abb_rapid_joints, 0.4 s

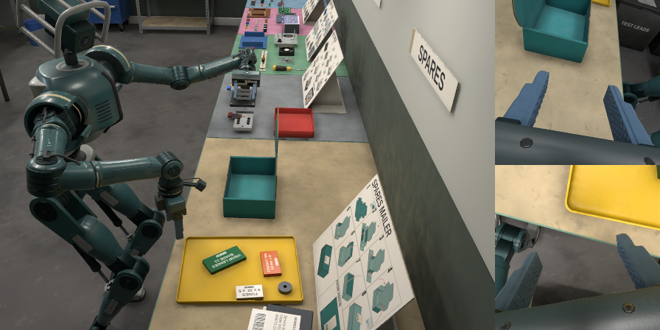R joints 106 72 -117 111 -89 78 -172, 404 -357 76, -1 0 -100, 49 -87 0, 80. L joints 61 38 -25 55 -72 103 -73, 559 267 204, -1 -88 -47, -100 0 3, 60. Torso joints 349. Base. Camera 691 -1364 944, -6 84 -54, 100 7 0
T_ROB_R: MoveAbsJ [106.3,71.9,-116.8,110.6,-88.9,78.4,-172.2], vmax, fine, tool0;
T_ROB_R: g_MoveTo 80.1;
T_ROB_L: MoveAbsJ [60.6,38.2,-25.3,55.3,-72.2,103.3,-73.5], vmax, fine, tool0;
T_ROB_L: g_MoveTo 59.7;
Set_torso [349.5];
Set_base [0.0,0.0,0.0];

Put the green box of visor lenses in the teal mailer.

T_ROB_R: MoveAbsJ [106.1,71.8,-116.8,110.3,-88.9,78.3,-172.4], vmax, fine, tool0;
T_ROB_L: MoveAbsJ [60.8,38.0,-25.5,55.1,-72.4,103.3,-73.6], vmax, fine, tool0;
Set_base [18.4,-16.4,0.0];
